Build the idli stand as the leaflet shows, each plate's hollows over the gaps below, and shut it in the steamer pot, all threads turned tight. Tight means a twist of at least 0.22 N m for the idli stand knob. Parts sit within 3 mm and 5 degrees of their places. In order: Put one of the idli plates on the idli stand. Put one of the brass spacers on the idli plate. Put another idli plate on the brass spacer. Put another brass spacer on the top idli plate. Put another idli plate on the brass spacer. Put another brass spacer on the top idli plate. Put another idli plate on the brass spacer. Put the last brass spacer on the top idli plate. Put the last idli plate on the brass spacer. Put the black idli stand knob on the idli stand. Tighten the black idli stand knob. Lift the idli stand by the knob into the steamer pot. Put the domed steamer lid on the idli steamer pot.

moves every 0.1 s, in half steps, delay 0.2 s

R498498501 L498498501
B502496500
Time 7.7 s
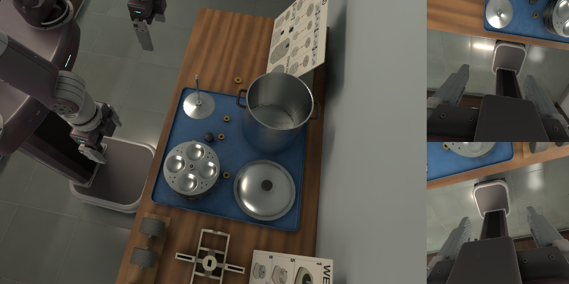C568 R427668323500600500476500403094e391552323 L455650396501600500475500403094e405546408

B507485500
B513471500
B518459500
B520452499
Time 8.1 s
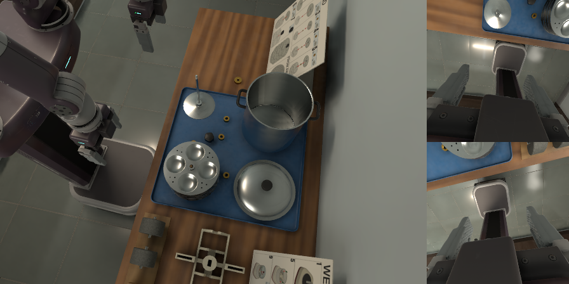C568 R428668321500600499476499403094e391552320 L455650393501600499475499403094e405546405

B521452499
B519456500
B515466500
B509480500
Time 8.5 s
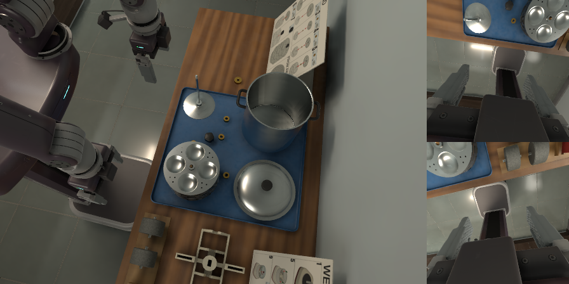C568 R432669295500600500476500403094e395552299 L459650367500600501475501403094e409546383

R495496514
hold
hold
hold
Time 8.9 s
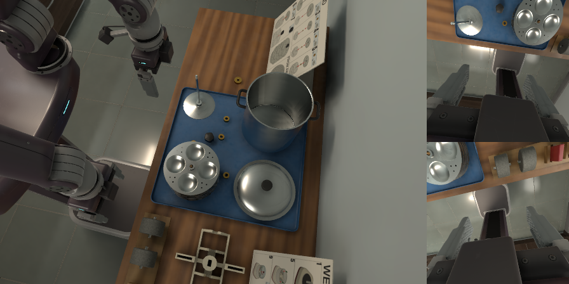C568 R433669288500600500476500403094e396552288 L461650360500600500475500403094e410546373

hold
hold
hold
hold
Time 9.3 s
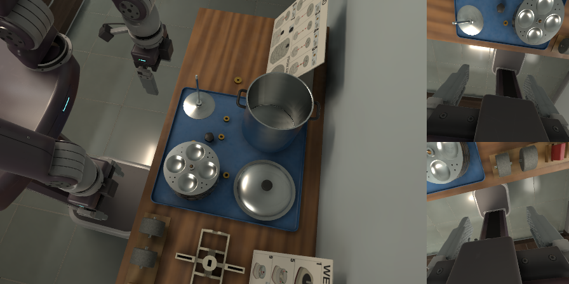C568 R433669289500600500476500403094e397552288 L461650361500600500475500403094e410546373

hold
R498502501 L498502501
R498514499e500516500 L498514499e500516500
R498528499e498530501 L498528499e498532501
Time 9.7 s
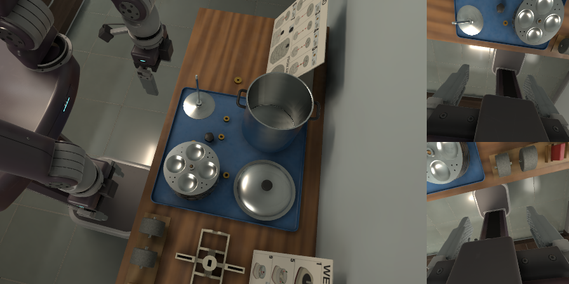C568 R433669289500600500476500403094e396552288 L461650361500600500475500403094e410546373

R498538501e498540501 L498538501e498540501
R498536501e498540501 L498536501e498538501
R498526501e498530501 L498526501e498530501
R498510501
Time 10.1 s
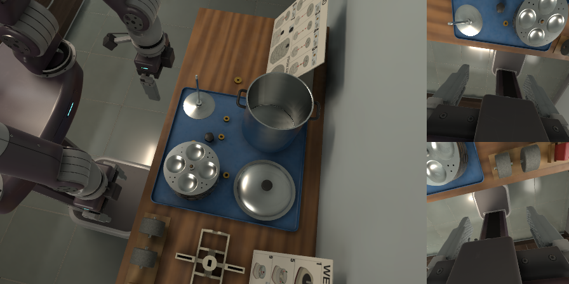C568 R433676289500600500476500403094e397558288 L461657361500600500475500403094e411552373

hold
hold
hold
R498498499 L499502502
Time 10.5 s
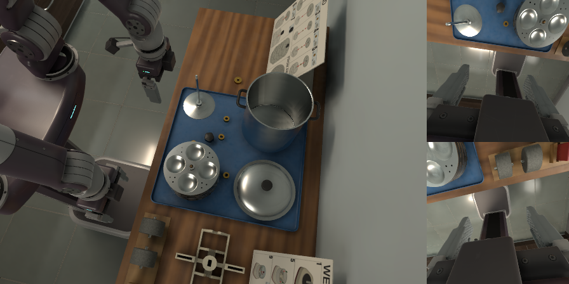C568 R433678289500600500476500403094e396561288 L461659361500600500475500403094e410555373

R495490489 L502508508498496494500
R491478475 L506516515496492486500
R487462458 L509526525496490478500
R485450444 L512534532495488472500
R486446438 L515536533496486470500
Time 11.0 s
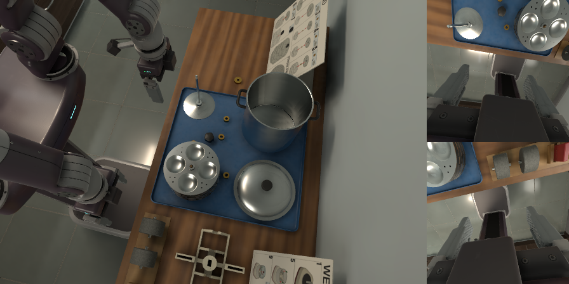C568 R433676286500600500476500403094e394560287 L462661363505600499478500402094e410556374

R486446440 L517536535496486470500
R489458451 L517536535496486470500
R491472467 L516538537498486469500
R496486485e492496500 L516538537500488469500e528528511
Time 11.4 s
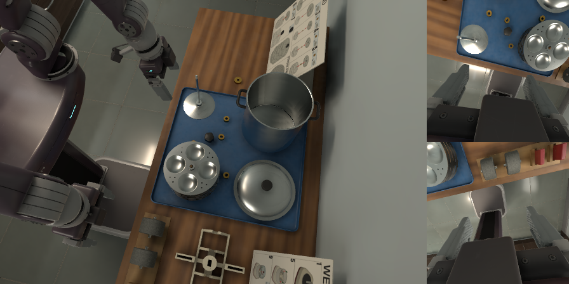C568 R430664273501600501476501403094e384556283 L466670370526597496488500401094e412557376

L516538537500488469500
L511530532499490473500
L506520523499492482500
R498498499 L503510512501496489500
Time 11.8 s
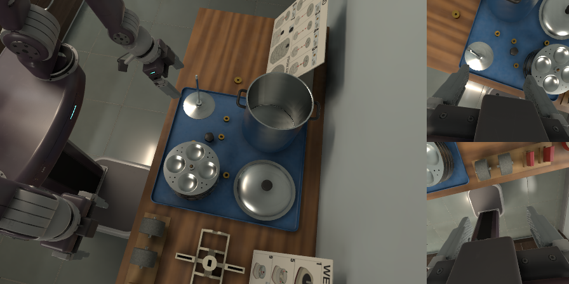C568 R429661269500600500476500403094e381555282 L470679378549587499499500400094e421564379

R498498499
hold
hold
hold
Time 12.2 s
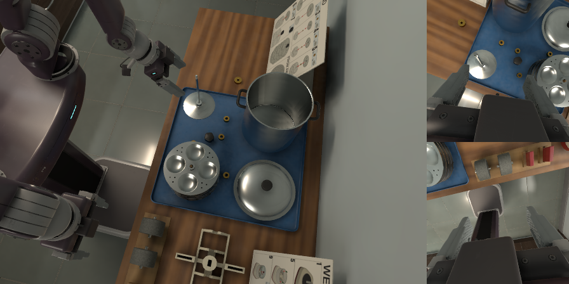C568 R429661269500600500476500403094e381555282 L471681380555584500501500400094e423566380

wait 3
R496498499
hold
R498498501
hold
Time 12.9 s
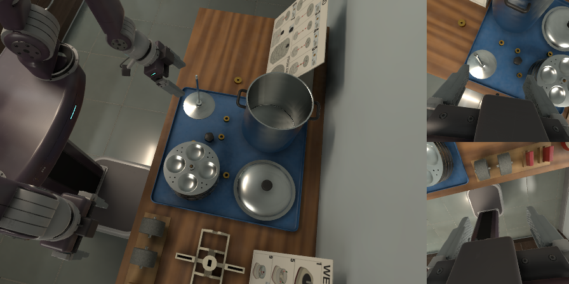C568 R428661269500600500476500403094e381555282 L471681380555584501501500400094e423566380

L498502492500500500460
L500508475499498498460
L502516454501496496460
L507524430500494494470
L507530416500494492500
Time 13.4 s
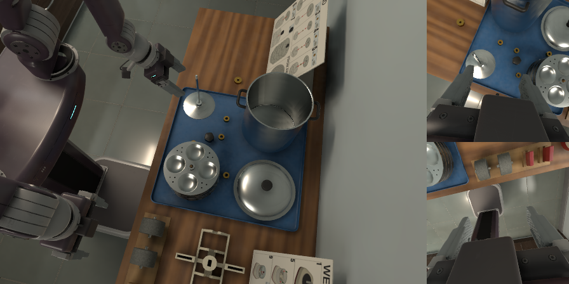C568 R428661269500600500476500403094e381555282 L471683378555584501502500400064e424567378

L507532409500494492500
L507534407500494492500
L507534407500494492500
L507532407500494492500
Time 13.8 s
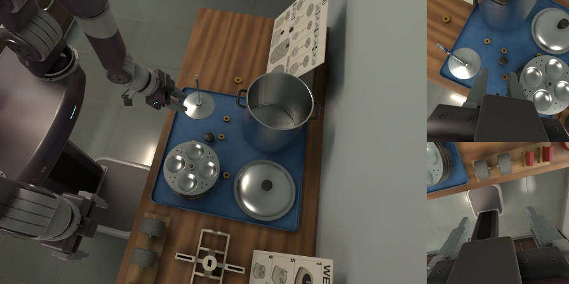C568 R429661269500600500476500403094e381555282 L473689360559581505507500400034e430574361

L506532405500492492500
L507532407500494492500
L507532409500494492500
L507526424500494492500
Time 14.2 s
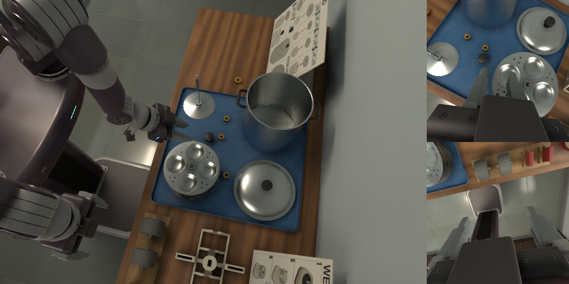C568 R429661269500600500476500403094e381555282 L475697340563577509513501401034e430584341

L504518445
L502510468497500497500
L499504488498500499500
hold
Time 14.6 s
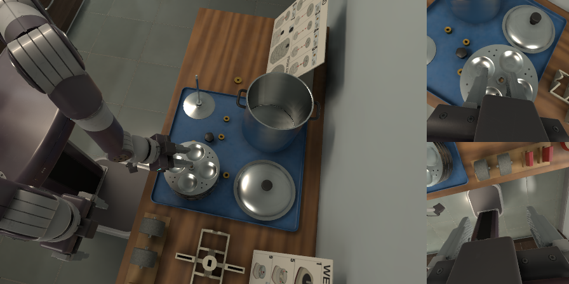C568 R428661268500600500476500403094e381555282 L476703323567574513518501402034e427593328

hold
hold
hold
L499498502
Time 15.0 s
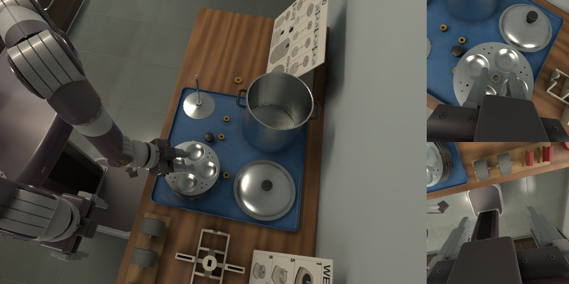C568 R429661269500600500476500403094e381555282 L476704321567573512518500402034e427594327

L499496504
hold
hold
hold
L502510501
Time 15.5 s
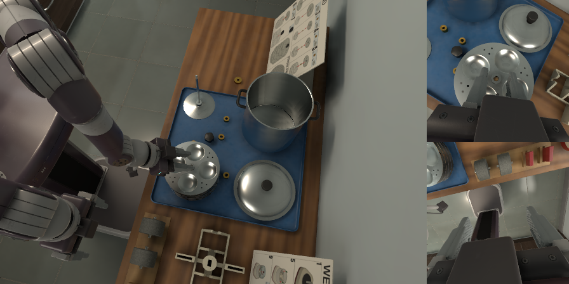C568 R428661269500600500476500403094e381555282 L476704322567573512518500402034e427594327

L507522502
L509532504
L511534503
L511532503
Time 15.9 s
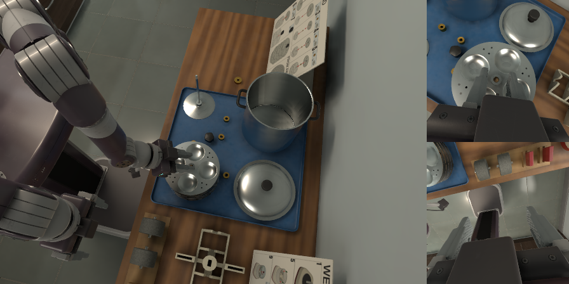C568 R428661269500600500476500403094e381555282 L478707321567573512518500402034e428597326

L509526504
L503514503
hold
hold
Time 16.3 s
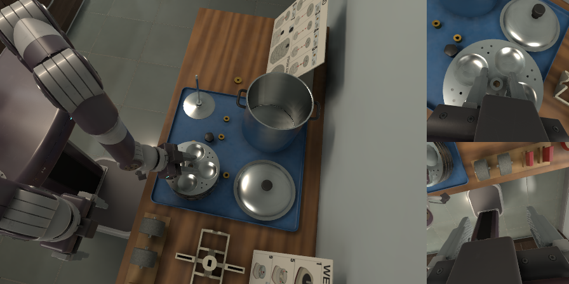C568 R429661269500600500476500403094e381555282 L480714322567573512518500402034e431604325

L498498501500498500500
L499498502500498500466
hold
hold
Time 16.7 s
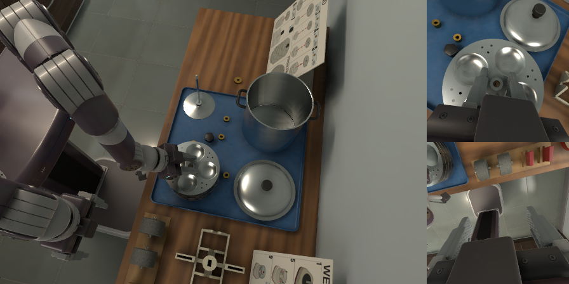C568 R428661269500600500476500403094e381555282 L480714322567573513518500402034e432604325

hold
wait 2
L499482502
L499460502
L499432502
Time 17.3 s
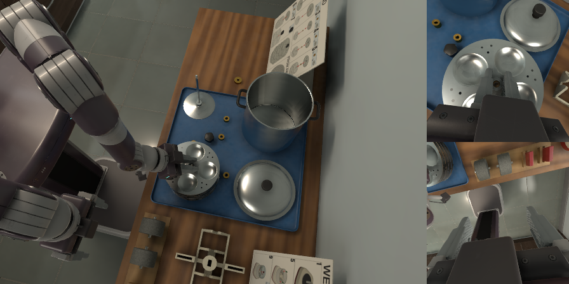C568 R428661268500600500476500403094e381555282 L480714322567573513518500402020e432604325

L499412504
L499406521
L502412541
L505432565501496498500
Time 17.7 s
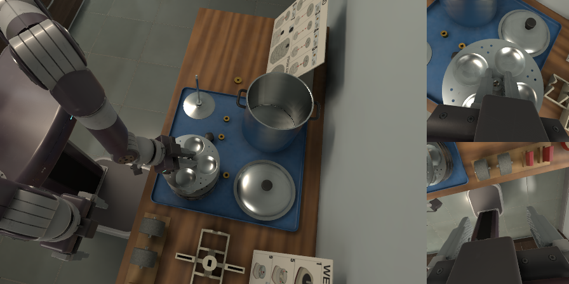C568 R428661269500600500476500403094e381555282 L480698323567573512518500402020e428592329

L503450584502494499500
L504468594500494500500
L503480600500494500500
L502490603502494499500
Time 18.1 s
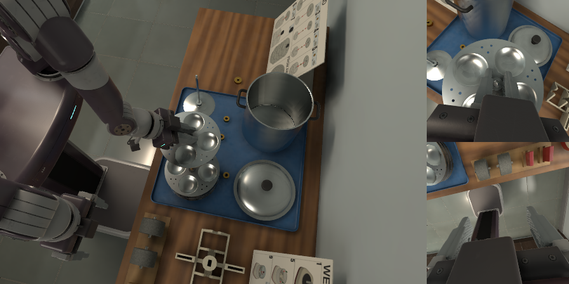C568 R429661269500600500476500403094e381555282 L481685338567573514520500402020e426578342

L502496603502492499500
L502498603500492500500
L502498603499494498500
L502498603499494498500
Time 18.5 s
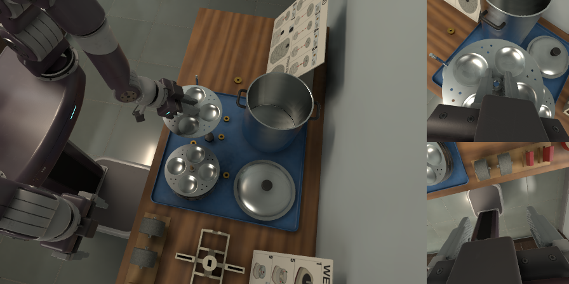C568 R429661269500600500476500403094e381555282 L482683360566573516524500403020e428574356

L502498601502494499500
L501500597502494499500
L500502587500494500500
L500508562
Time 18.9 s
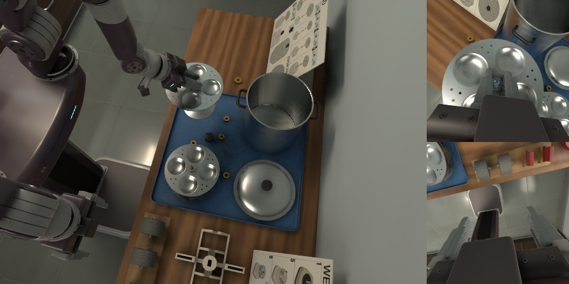C568 R429661269500600500476500403094e381555282 L483683382565573519528500404020e431573371

L499514537502496499500
L500508516
hold
hold
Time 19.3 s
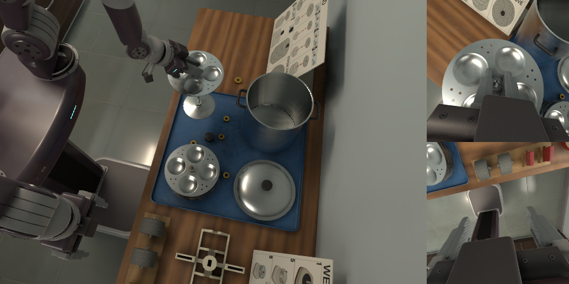C568 R429661269500600500476500403094e381555282 L484686394565573521530500405020e433575381

L496498499
hold
L496502501
L498506499
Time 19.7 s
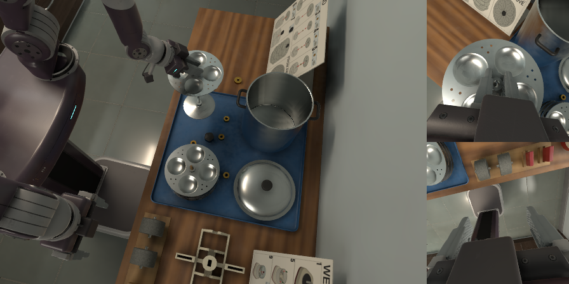C568 R429661269500600500476500403094e381555282 L484686394565573521531500405020e433576381

L498508499
L498508499
L496510501
L496510501
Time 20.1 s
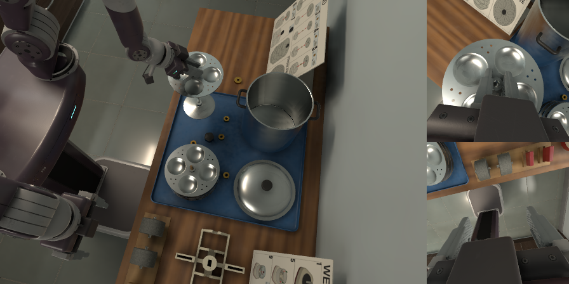C568 R429661269500600500476500403094e381555282 L484688394565573521531500405020e435578381

L498508499
L498508499
L496504499
hold
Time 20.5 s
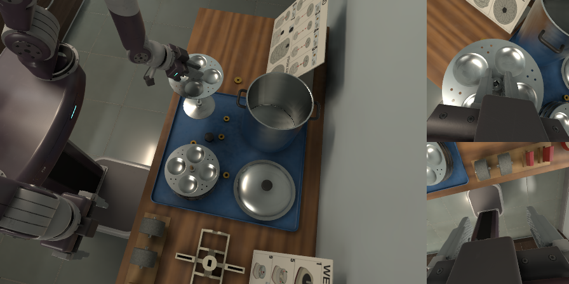C568 R429661269500600500476500403094e381555282 L484690394565573521531500405020e436579381

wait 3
L498498499
hold
L496498499
hold
hold
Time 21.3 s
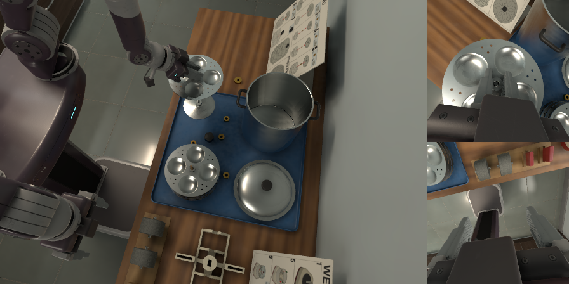C568 R429661269500600500476500403094e381555282 L483691394565573521531500405020e437580381

L496514499
L498536499
L498560501
L498578499
L498586499
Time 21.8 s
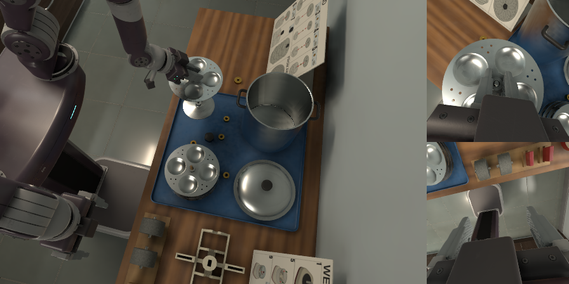C568 R428661269500600500476500403094e381555282 L483695394565573521531500405020e440584381

L496588499
L494586500
L494582500
L496566501
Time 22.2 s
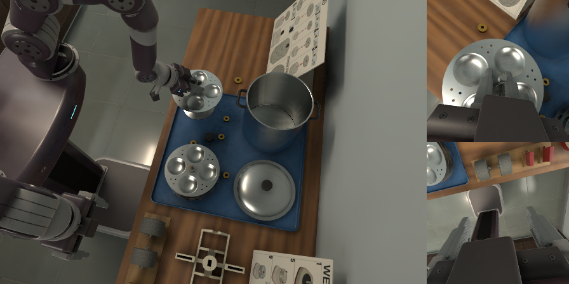C568 R429661269500600500476500403094e381555282 L484714394565573521531500405020e450603381

L496546501
L496522499
L496506499500500500514
hold
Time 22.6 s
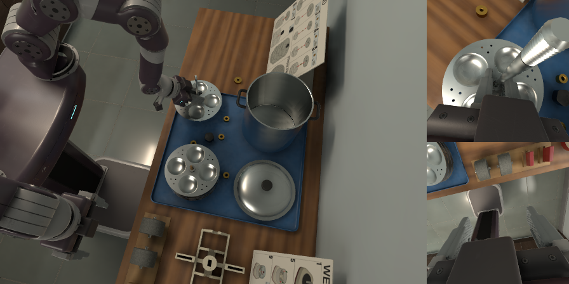C568 R429661269500600500476500403094e381555282 L483729394565573521531500405020e454618382

hold
hold
hold
hold
L482490494
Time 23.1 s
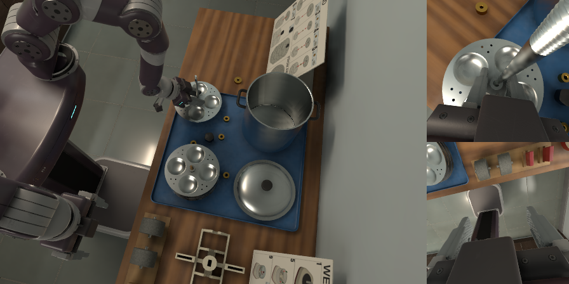C568 R429661269500600500476500403094e381555282 L483730394565573521531500405034e454619382

L463480487
L457472478500502500500
Re500498500 L465472468500506500497e498482469
L497480447500514500500
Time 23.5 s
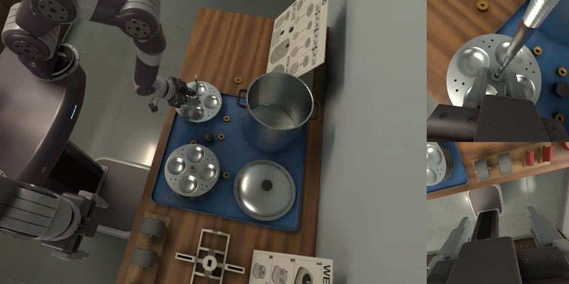C568 R429661269500600500476500403094e381555282 L478727392565573521530500405034e453618380

L533488429499522498500
L555492419499524498500
L565494417500526500500
L568494418500528500500
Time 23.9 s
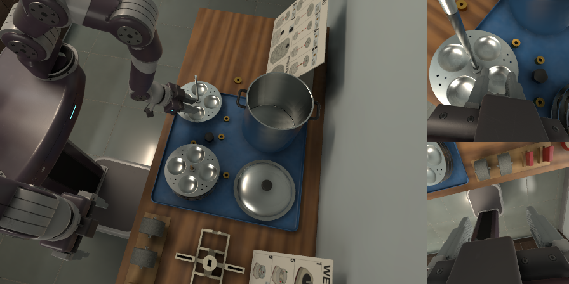C568 R429661269500600500476500403094e381554282 L480724379567573513519500402031e452614371

L563494424498526501500
L546496440498520501500
L531496461500514500500
L515496479
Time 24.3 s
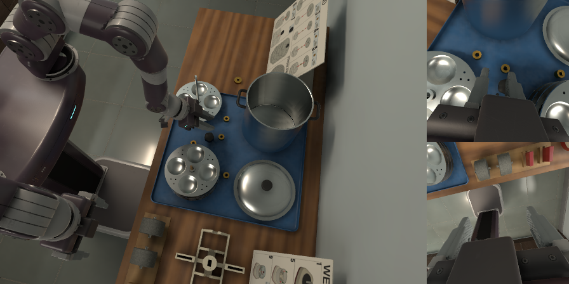C568 R429661269500600500476500403094e381554282 L496723360568573499499500400031e453612362

hold
hold
hold
hold
hold
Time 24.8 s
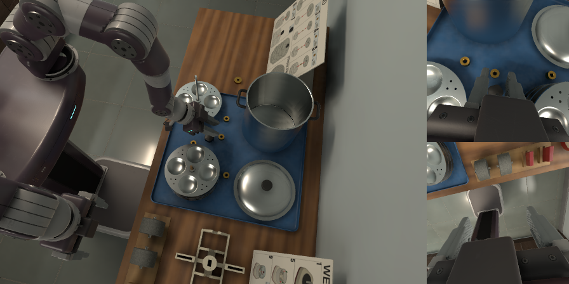C568 R428661269500600500476500403094e381554282 L498723358568573498496500400031e453612361

L501500502
hold
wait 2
L504510501
L513524501
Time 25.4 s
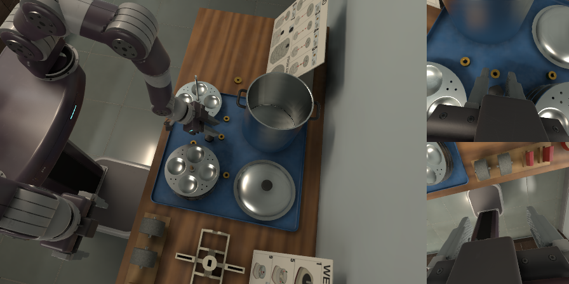C568 R429661269500600500476500403094e381554282 L498723358568573498496500400031e453612361

L521538501
L525546502
L521544501
L516538500
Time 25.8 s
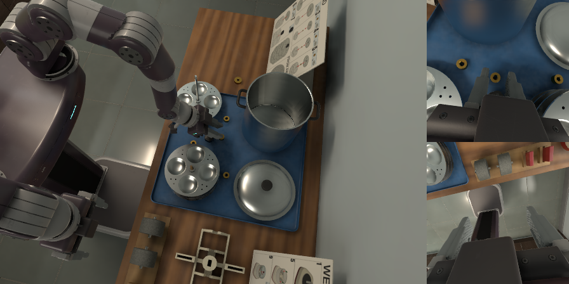C568 R429661269500600500476500403094e381554282 L502730358568573498496500400031e455617361

L512530499
L506526500
L502514501
L500502500
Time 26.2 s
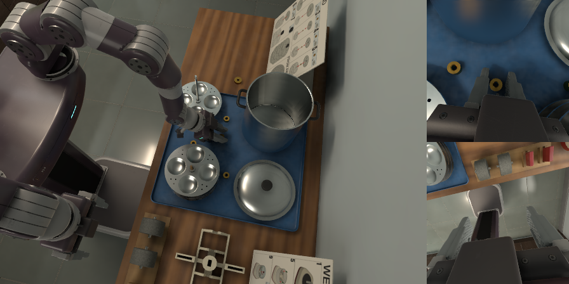C568 R429661269500600500476500403094e381554282 L506738358568573498496500400031e456627361

hold
L498498501500500500469
L498498501
hold
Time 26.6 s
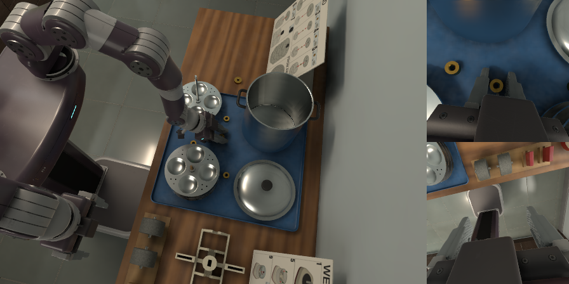C568 R429661269500600500476500403094e381554282 L506739358568573498496500400031e457629362

hold
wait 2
L498480501
L496458501500496500500
L493434506500492500500
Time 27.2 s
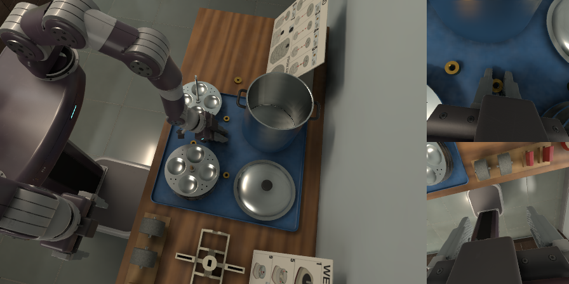C568 R429661269500600500476500403094e381554282 L506739358568573498496500400020e457629362

L489414513500488500500
L483408523500486500500
L478410535500486500500
L471414549500484500500
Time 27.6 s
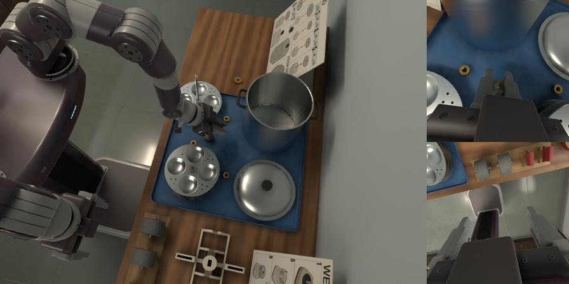C568 R429661269500600500476500403094e381554282 L504723360568573502502500400020e455615361

L465422557500484500500
L463428563500484500500
L459432566502482499500
L460434568502482499500
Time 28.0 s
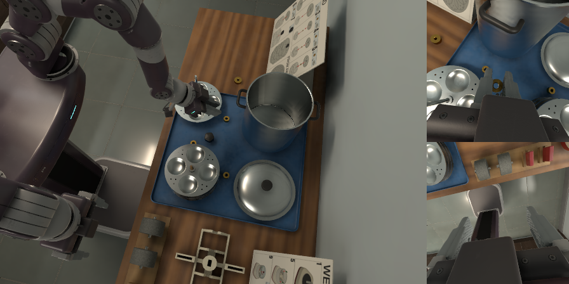C568 R429661269500600500476500403094e381554282 L498705370568573508513499401020e448597366

L460434568500484500500
L461444564500486500500
L464456559502486499500
L472480544
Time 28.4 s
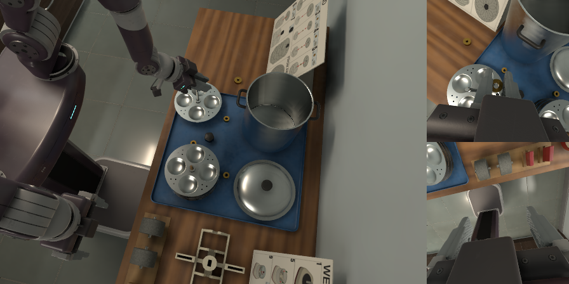C568 R429661269500600500476500403094e381554282 L489691385566573516525499403020e439583375

L481500530501496502500
L492504517
L497500505500498500500
hold
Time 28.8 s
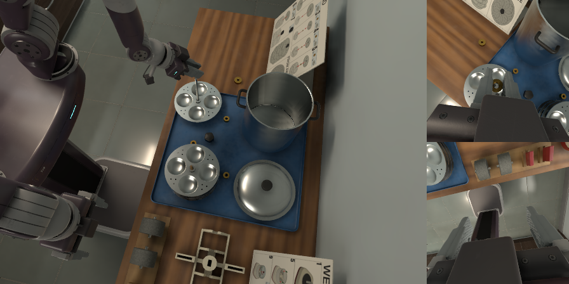C568 R428661269500600500476500403094e381554282 L484688394565573520530500404020e435578381

hold
hold
hold
L496502501
L496508501
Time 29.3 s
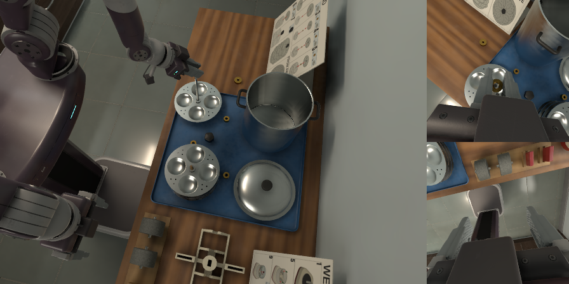C568 R429661269500600500476500403094e381554282 L484688394565573520530500405020e435578381

L498510499
L498510499
L496510501
L496508501
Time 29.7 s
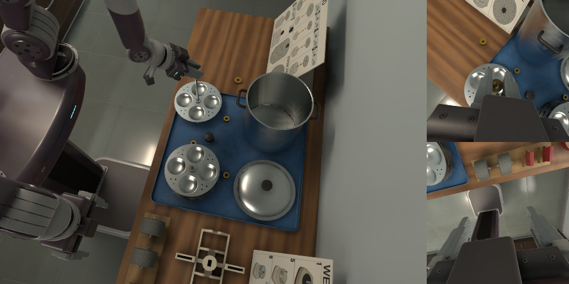C568 R429661269500600500476500403094e381554282 L484690394565573520530500405020e436579381

L496506499
hold
hold
L498498501
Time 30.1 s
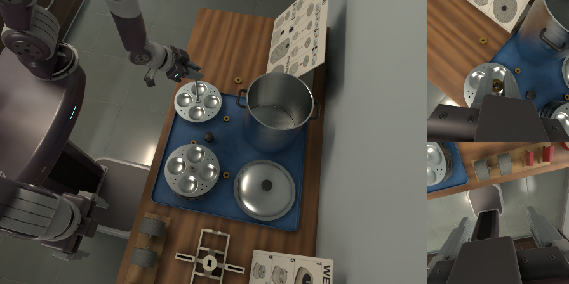C568 R429661269500600500476500403094e381554282 L484692394565573520530500405020e437581381

hold
L498502501
L496514499
L496532499
L498556501
L498572501
